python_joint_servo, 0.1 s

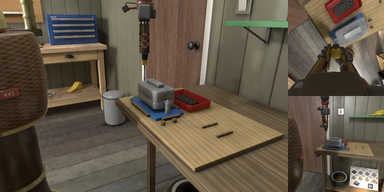R joints -60 23 33 83 0 41 18, 326 523 255, -1 -1 -100, 68 -74 0, 31. Torso joints 396. Base. Camera 956 -169 377, -63 69 -34, 74 67 0
arm.servo_j([-1.055, 0.402, 0.578, 1.457, 0.003, 0.707, 0.310])
arm.gripper.move(0.031)
torso.move(0.396)
base.move(0.000, 0.000, 0.000)

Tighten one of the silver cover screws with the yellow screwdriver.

arm.servo_j([-1.052, 0.400, 0.579, 1.458, 0.007, 0.702, -0.201])
arm.gripper.move(0.022)
